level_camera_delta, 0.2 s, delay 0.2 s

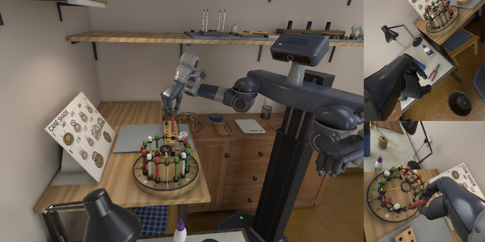R -28 382 857, 0 100 0, -67 0 -74, 11, tips 15 33 124, 24 58 126, 6 60 125, -10 42 56, -22 42 51. L 447 408 504, 0 100 1, 100 0 -6, 7, tips 15 -31 125, 15 -62 125, 6 -44 74, -10 -41 66, -21 -39 59. Base. Camera 639, 1 44 90, 100 -3 0

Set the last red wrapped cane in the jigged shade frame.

R501507500498500500489t501512496i499493498m500495498r500500500l500500500 L500500500500500500499t500500500i499500500m500500500r500500500l500500500
